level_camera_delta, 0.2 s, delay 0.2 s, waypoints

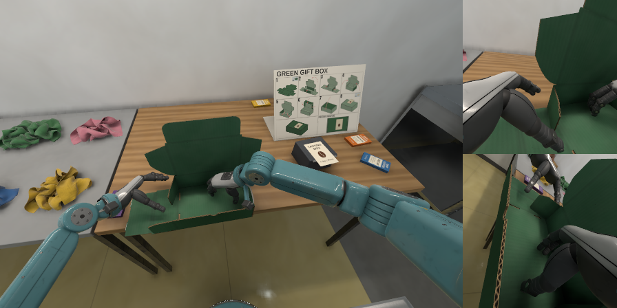R -28 563 324, -1 100 1, -91 -1 41, 69, tips 15 4 124, 21 88 126, 4 87 125. L -226 530 323, 78 61 16, 16 6 -99, 96, tips 14 12 123, 21 -101 126, 5 -106 125. Base. Head -8 47. Camera 1360, 0 73 68, 100 0 0

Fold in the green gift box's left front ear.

R503511499499500499502t500501500i500502500m500504501 L498489492475503525500t501500500i500497499m499498500 B500500500
